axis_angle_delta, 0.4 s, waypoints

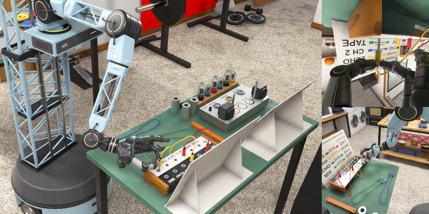R 859 -253 119, 90 39 -21, -38 92 6, 6, tips 0 -10 158, 30 104 172, 0 20 159, -30 96 175. Base. Camera 1485 -1294 1184, -43 71 -55, 83 55 5

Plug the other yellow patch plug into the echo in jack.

position: -0.2 -0.1 -1.0; gripper: 0.0; thumb: 0.0 1.7 -1.3; index: 0.0 -0.6 0.3; middle: 0.0 -2.7 -1.7; ring: 0.0 -0.1 0.0
base: 0.0 0.0 0.0
